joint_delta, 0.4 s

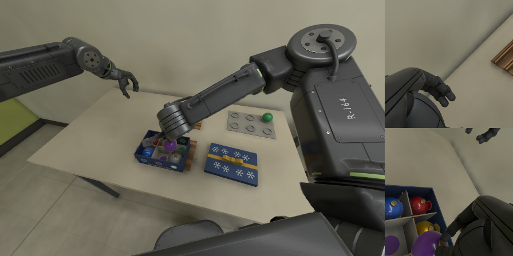R joints 113 20 -111 125 62 -69 99, 429 21 142, 0 -1 -100, 97 26 0, 2, tips 12 27 104, 13 47 106, 6 38 54, -8 35 48, -18 35 44. L joints 111 38 -108 82 97 -52 17, 638 152 222, 0 0 -100, -89 46 0, 38, tips 13 -14 104, 20 -64 105, 5 -64 105, -8 -34 56, -18 -33 50. Torso joints 618. Base. Camera 132 -13 526, 65 -12 -75, -18 -98 0

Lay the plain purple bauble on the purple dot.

R513409501448523507539498t501508498i501493498m500500500r500500500l501499501 L500500500500500500500501t500500500i500500500m500501500r500500501l500500500 B500500500
